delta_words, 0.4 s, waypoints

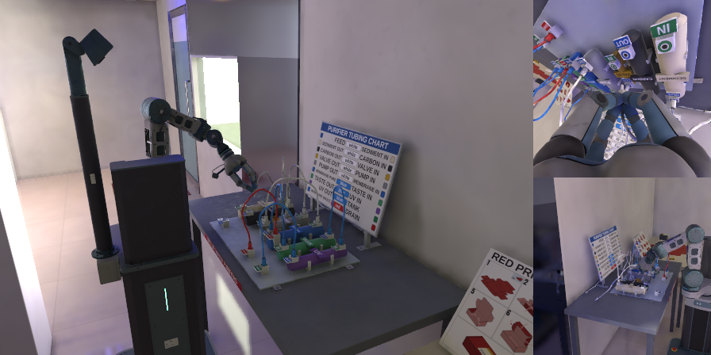R -73 555 1540, 60 73 -34, 63 -17 76, 3, tips 0 -8 159, 11 0 160, 0 14 157, -13 0 158. Base. Camera 728, -1 32 95, 100 2 0

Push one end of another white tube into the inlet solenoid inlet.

R right 38 down 23 near 60 tipaway 16 cw 23 tipright 8 close 3t500509496i487500493m500493497r509500496 B500500500
